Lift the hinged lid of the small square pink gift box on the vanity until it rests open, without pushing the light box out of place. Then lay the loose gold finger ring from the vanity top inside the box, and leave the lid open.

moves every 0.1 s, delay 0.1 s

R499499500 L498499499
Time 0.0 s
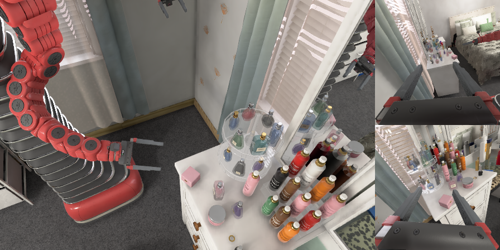C552 R478697365597522501492542410080e367668385 L490645526537522410407512465080e421614570

R499501500 L499500499
R499504499e500505500 L499503499e501506500
R499510499e500511500 L499509499e501511500
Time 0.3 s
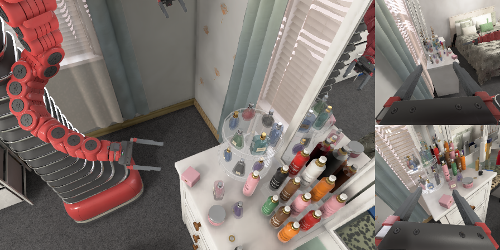C552 R478697365597523501491542410080e367668385 L490645526537522410407512465080e421614570

R499516499e500517500 L498515499e500517500
R499521500e500522500 L498521500e500523500
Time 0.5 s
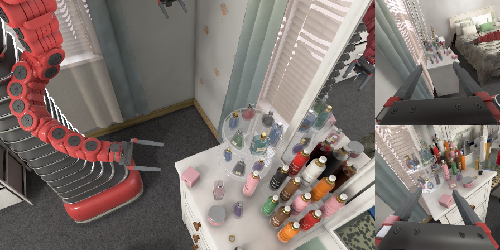C552 R478699365597523501491542410080e367670385 L490647526537522410407512465080e421615570

R499527500e501527500 L499526500e500529499
R499532500e501531501 L499531499e501535498
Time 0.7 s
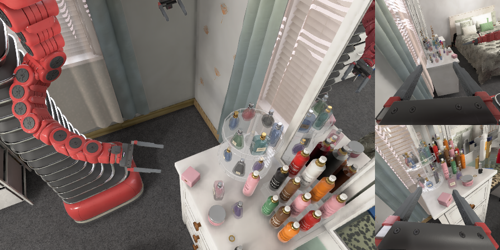C552 R478702365597523501491542410080e367673385 L489650526537522410407512465080e421619570

R499533500e502532501 L499533499e501536497
R499531499e501530501 L499531499e501534498
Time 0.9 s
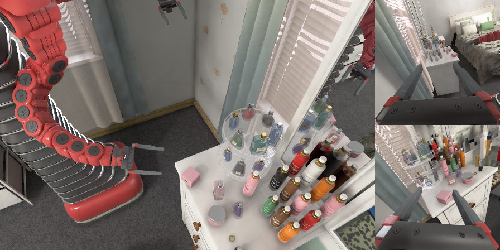C552 R477708365597523501491542410080e368678385 L490655526537522410407512465080e421624569

R499528500e501528500 L498528499e500530499
R499525500e500526500 L498524499e500527500
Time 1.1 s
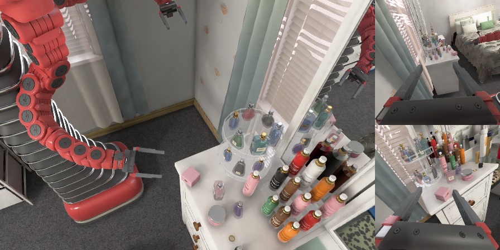C552 R477713365597523501491542410080e368684385 L490661526537522410407512465080e421630569

R499525500e501526500 L498524499e500527500
R499524500e501526500 L498524500e501526500
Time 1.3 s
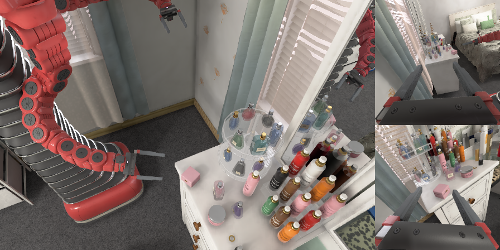C552 R477718365597523501491542410080e368688385 L490665526537522410407512465080e421635569

R500524500e501525499 L499524500e501526500
R500525500e501526499 L499525499e501527500
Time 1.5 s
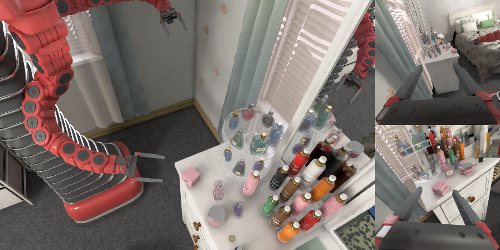C552 R477722365597523501491542410080e368693385 L489670526537522410407512465080e421639569

R499525500e500526499 L499525499e500527500
R499526499e500527500 L498526499e500528500
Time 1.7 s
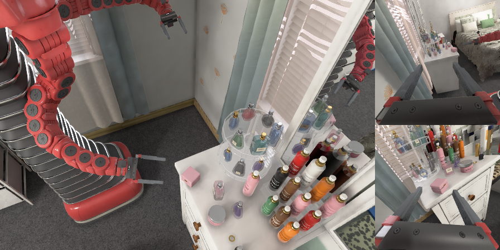C552 R478726365597523501491542410080e368697385 L490674526537522410407512465080e421643569

R499527499e500528500 L498526500e500528500
R499527499e501528500 L499526500e500528500
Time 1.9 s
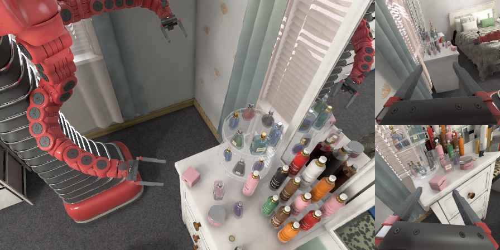C552 R477732365597523501491542410080e368704385 L490680526537522410407512465080e421650569

R499527500e500528500 L499526499e501528499
R499527500e500528500 L499527499e501529499
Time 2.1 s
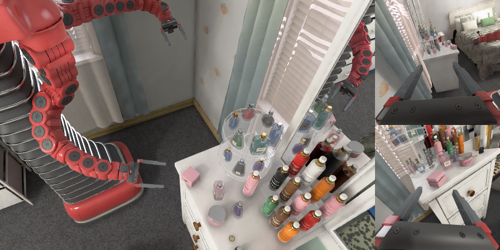C552 R477736364597523501491542410080e368706385 L489683526537522410407512465080e421652569

R499528500e501529500 L498527499e500530499
R499526500e500527500 L499526499e500528500
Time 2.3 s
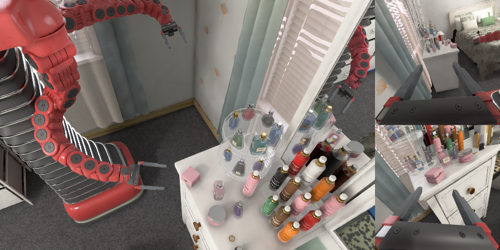C552 R477740365597523501491542410080e368711385 L490688526537522410407512465080e421657569

R500527500e501528500 L499526499e500529499
R500526500e500527499 L499526499e500527500
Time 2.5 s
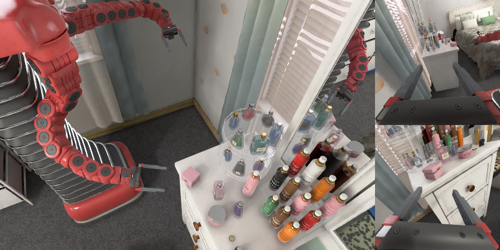C552 R477745365597523501491542410080e368715385 L490693526537522410407512465080e421662569

R499526499e500527499 L498525500e500527500
R499523499e499525498 L498523500e500524501
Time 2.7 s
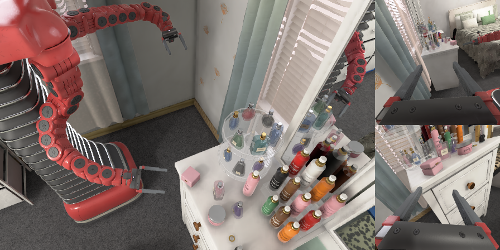C552 R477750365597523501491542410080e368720385 L490697526537522410407512465080e421666569

R499519499e499521498 L499518500e500520501
R499513500e499515498 L499513499e500514501
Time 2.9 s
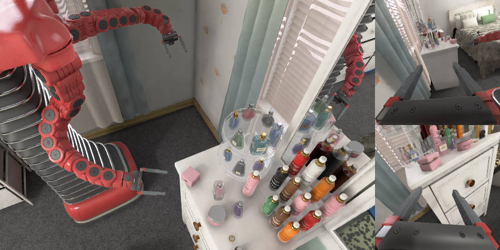C552 R477754365597523501491542410080e368724385 L489701526537522410407512465080e421670569

R499507500
hold
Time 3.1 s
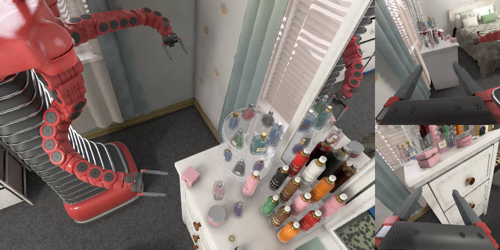C552 R477757365597523501491542410080e367728384 L490705526537522410407512465080e421673570

hold
hold
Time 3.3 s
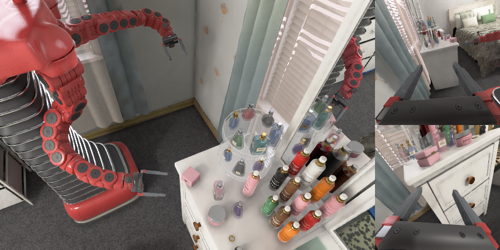C552 R477757365597523501491542410080e367728384 L490705526537522410407512465080e421674570

R500499499500500500460 L500501492501500500500
R500499499501500501460 L501503484502501500500
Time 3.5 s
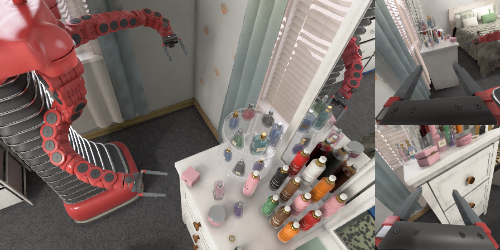C552 R477757365597523501491542410080e367728384 L490705526537522410407512465080e421674570

R501497498501500502460 L503506468504501500500
R501496497501500504460 L504509454505502500500
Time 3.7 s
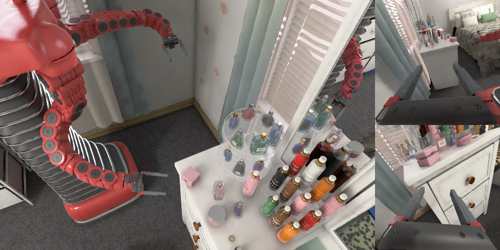C552 R478757364597524502491543410053e367727383 L490706522536523410407513466080e422672568

R502494496502501505460 L504513442507502501500
R503493496502501507461e504478486 L505515438508502501500
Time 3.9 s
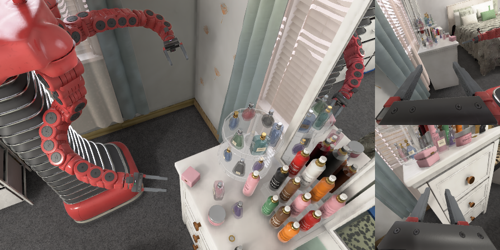C552 R478756364597526502490543410031e368726383 L491707515535525410407513467080e423670566

R505491497503500508500e507478486 L505516435509502502500
R505489497504500509500e508480488 L505516434508503502500
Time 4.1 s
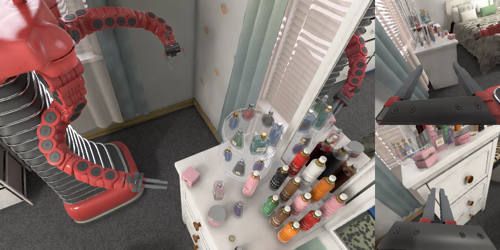C552 R478755363596529501488544411003e368722380 L492710504534530411406514469080e425667560

R506488497504500509500e509486492 L506515434508503501500
R505488493503501510500e510492495 L507515434508502501500
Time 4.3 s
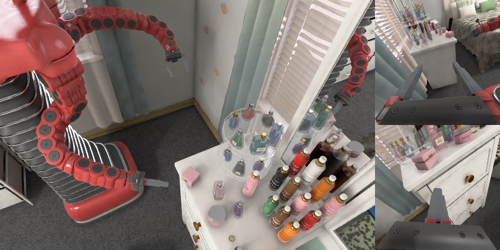C552 R480753363593536503485545412000e370717377 L494713491531535412405515472080e428665550

R505488492503502510500e512493493 L506514433508502501500
R503489489503503511500e512490491 L506514434508502501500
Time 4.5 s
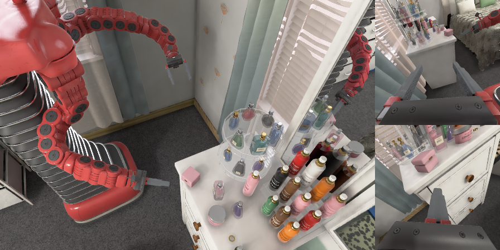C552 R481752363592540503483546413000e371717377 L495715483530538413405515474080e430665546

R504489490504502511500e514488487 L506514434508502501500
R504488491504502510500e515487485 L506514434508502501500
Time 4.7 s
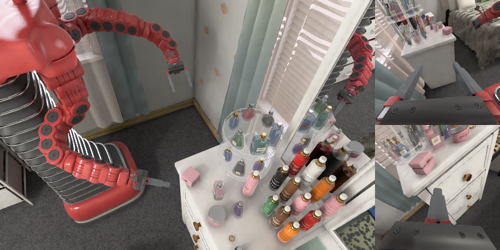C552 R482750361589546502479546414000e373715376 L496718472529542414404516476080e432665538

R504488492504502510500e515485484 L506514433508502501500
R504487491503502510500e516483483 L506514433508502501500
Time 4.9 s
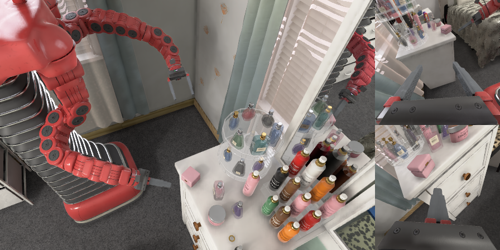C552 R482748360586551503475546415000e375713373 L497720461527547416404516478080e435664529

R504487493503502511500e518483483 L506514434508502501500
R505486493503502511500e520485483 L506514434508501501500
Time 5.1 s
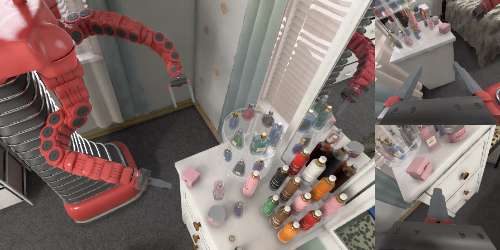C552 R483746358583556502471546416000e377710371 L499723450525550418403516480080e438664521

R505486493503502511500e522487483 L505513434508501501500
R504486493503502510500e522489484 L506513434507500501500
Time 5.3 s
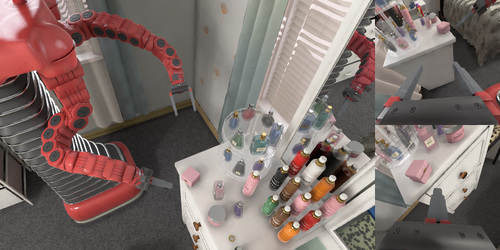C552 R484744357579561502467546417000e381707368 L500726439524554419403516482080e442663511

R504485492503503510500e524491485 L505512434507500501500
R504485493503503511500e528494486 L504512433506499501500
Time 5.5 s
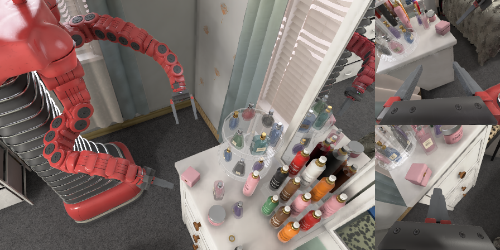C552 R485742356575566503464545418000e384705365 L501728428523558422403516483080e445663501

R505484492503503511500 L504511433506497501500
R505484493503502511500 L502510433506496501500
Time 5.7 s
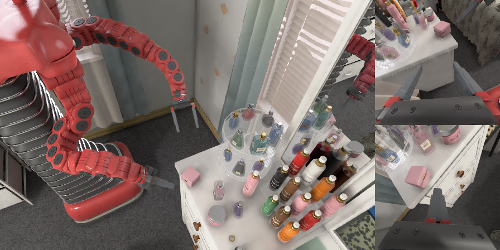C552 R486740354571570502459544420000e388704363 L502730417522561424403516484080e447663491

R506484493502502510500 L500510433505494501500
R507483493502503510500 L499509434504492501500
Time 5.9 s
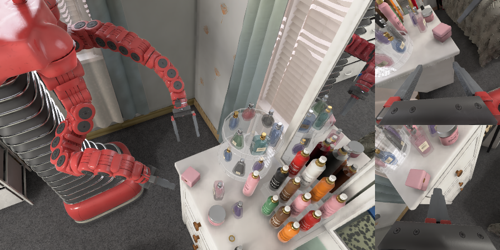C552 R487737353567574503456543421000e393702360 L503732406523563426403515482080e449663480

R507484493502503510500 L494507436502487502500
R509484493502503510500 L491503441499483502500
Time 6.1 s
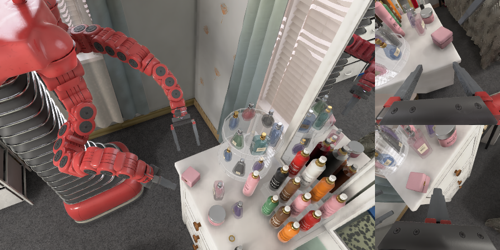C552 R488735352563578502452541422000e398699357 L502734394525565428403514479080e449663469

R510489497502502509500 L487498454496480502500
R510494500501502508500 L486495471494478502500
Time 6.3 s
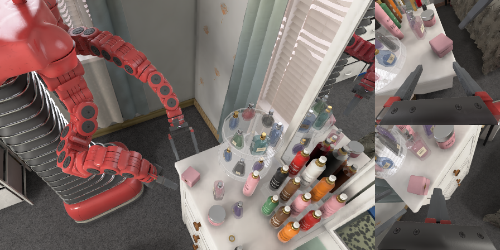C552 R490733350558581503449539424000e403696355 L501734384532565431406513469080e446663458

R508501503501502507500 L484494484493477502500
R506505505501502506500 L484493490493477501500
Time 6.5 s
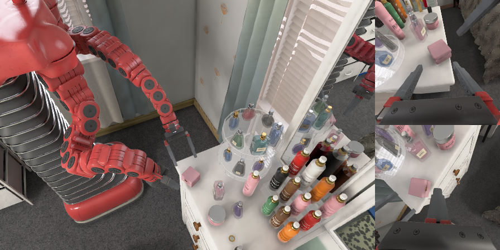C552 R492732350554584503446538425000e408694354 L499734379539563433410510457080e442662453

R504507505500501505500 L484495491492477501500
R503506505500501503500 L485498491492478501500
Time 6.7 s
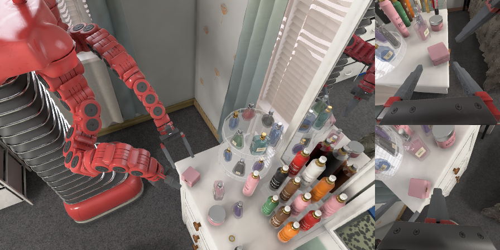C552 R493734351551586503444536426000e413693355 L496733377549560437418507443080e433662450

R502505503500501502500 L490504490493481501500
R501503503 L496509490494485501500
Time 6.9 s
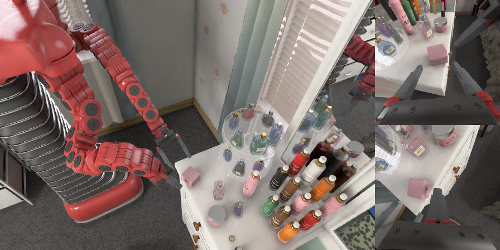C552 R494735352550587503443535426000e413693355 L494733376554558440424504435080e431663448

R500502502500500501500 L501512491496489501500
R500501502 L504512494498493500500
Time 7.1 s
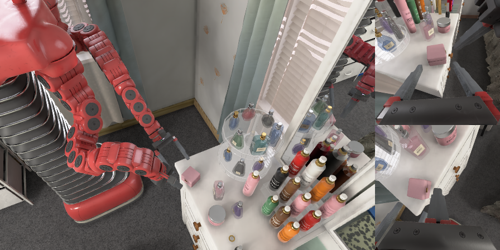C552 R494735352549587503442535426000e414693355 L494735374559557443430501429080e428666446

L503509497
L501506499
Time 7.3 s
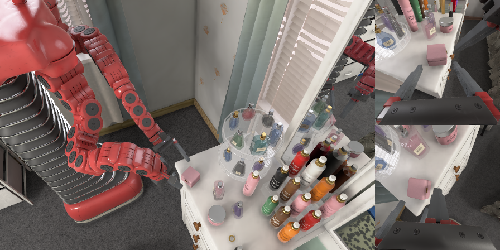C552 R494736352549587503442534426000e415693355 L495737373561556444432500426080e428668444

hold
hold
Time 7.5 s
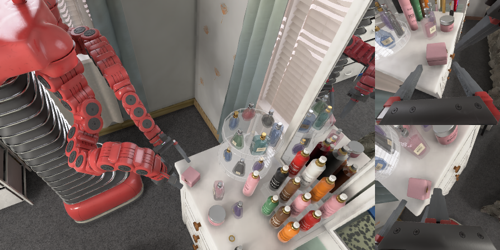C552 R494736353549587503442534426000e415693356 L495738373561556445433500426080e428670443

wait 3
R498498501 L498498500
R498497501 L497497500
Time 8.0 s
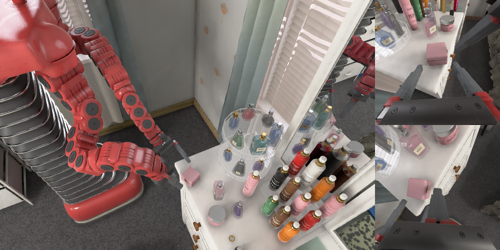C552 R494736353549587503442534426000e415693356 L495738373561556445433500426080e428670443

hold
L498498501
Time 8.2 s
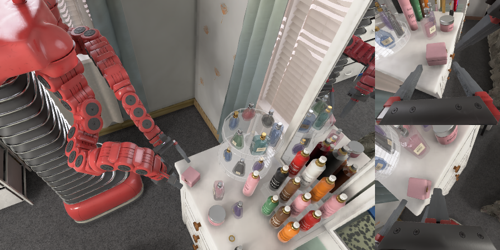C552 R494736353549587503442534426000e414693356 L495738373561556445433500426080e428670443

hold
hold
R500500501 L501500499499499500495
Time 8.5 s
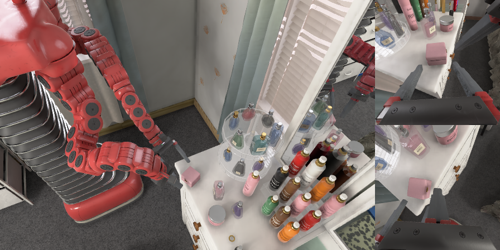C552 R494736353549587503442534426000e414693355 L495738373561556445433500426080e428670443

R502503502 L503502497
R505507505 L506505493
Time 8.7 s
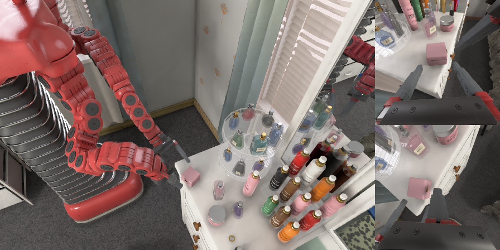C552 R494736353549587503442534426000e414693356 L495738373562556445433500426080e428670443

R507510506 L508508491
R507509506 L509508492
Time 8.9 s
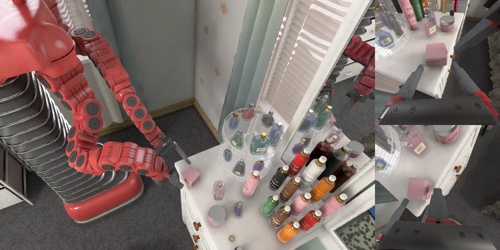C552 R495737353549587503442534426000e415694356 L497739372562556445433500425075e428671442

R505507505 L507508493
R502504503 L504505495
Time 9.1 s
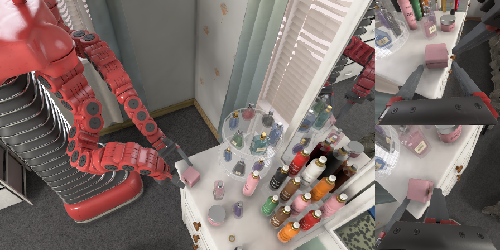C552 R497739354549587503442535426000e416695357 L499741370562556445433500425075e429673440

R500501502 L502502497
hold
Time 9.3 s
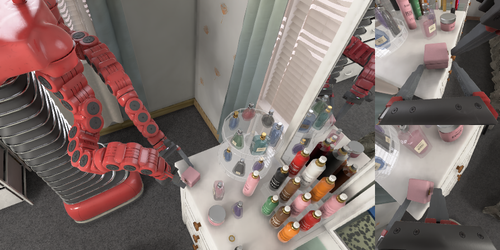C552 R497740355549587503442534426000e417695358 L499742369562556445433500425075e430675439

hold
hold
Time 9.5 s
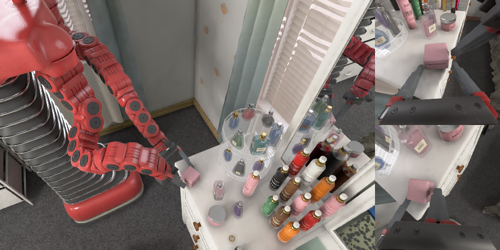C552 R497740355549587503442534426000e417696358 L500742369562556445433500425075e430675438

R500499501 L499498500500500499480
R501499502
R502498503
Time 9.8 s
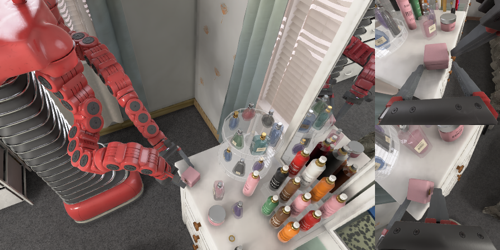C552 R497740355549587503442534426000e417696358 L500742369562556445433500425072e430676438

R502498504 L499498501500500500500
R502497504
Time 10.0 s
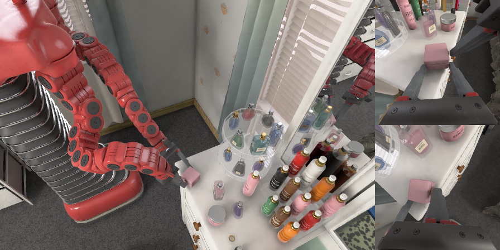C552 R498740356549587503442534426000e418696358 L500742369562556445433500425059e430676438

R501495503
R501491502e506500500 L499498500500500500496
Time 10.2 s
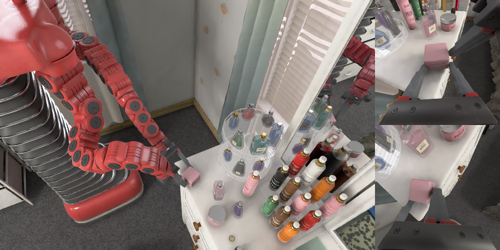C552 R498740356549587503442534426000e418696358 L500742369562556445433500425058e430676438

R501487502
R502484503
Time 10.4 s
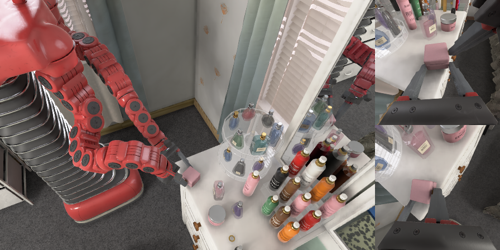C552 R499738356549587503442534426000e419695358 L500742369562556445434500425058e430675438

R503481505
R507479509
